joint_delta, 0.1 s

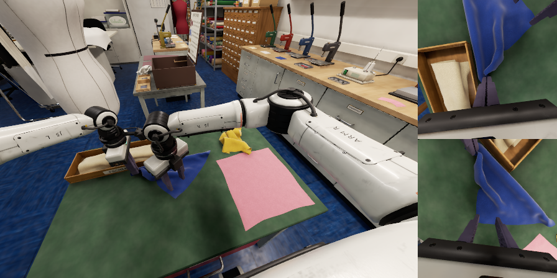R joints 87 9 -97 86 -93 82 43, 444 12 829, 0 0 -100, 57 -82 1, 47. L joints 90 26 -106 72 -85 75 135, 555 169 811, 0 0 -100, -100 1 0, 2. Torso joints 324. Base. Head -17 43. Camera 149 -25 1298, 70 -22 -68, -30 -95 0

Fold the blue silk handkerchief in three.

R487494491493489489492501 L500500500500500500500498 B500500500
